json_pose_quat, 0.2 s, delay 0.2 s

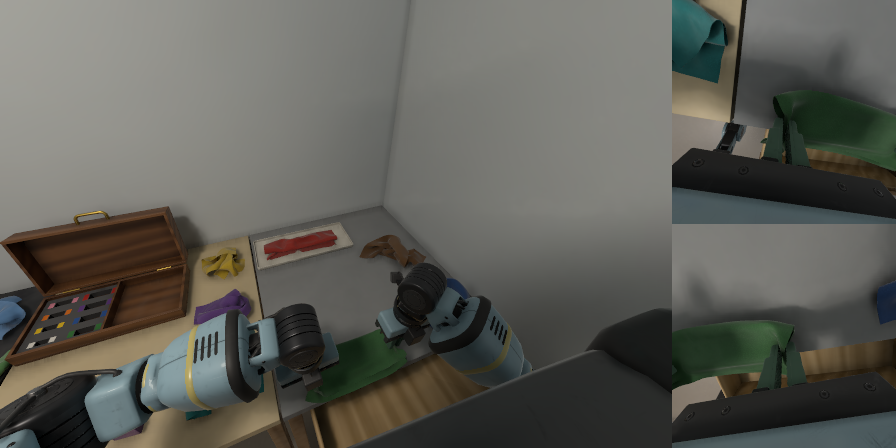R 341 -243 881, 7 9 -99, 9 -99 -9, 9. L 326 -45 880, 10 -7 -99, 7 -99 7, 6. Base. Head -17 37. Camera 93 -25 1457, 76 -24 -60, -30 -96 0
{"right": {"position": [0.341, -0.243, 0.881], "rotation": [0.045, -0.997, -0.042, -0.036], "gripper": 0.009}, "left": {"position": [0.326, -0.045, 0.880], "rotation": [0.034, 0.998, 0.038, 0.048], "gripper": 0.006}, "base": [0.000, 0.000, 0.000], "head": [-0.300, 0.649]}

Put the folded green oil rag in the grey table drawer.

{"right": {"position": [0.303, -0.270, 0.878], "rotation": [0.046, -0.998, -0.040, -0.035], "gripper": 0.006}, "left": {"position": [0.291, -0.071, 0.877], "rotation": [0.039, 0.998, 0.033, 0.047], "gripper": 0.005}}
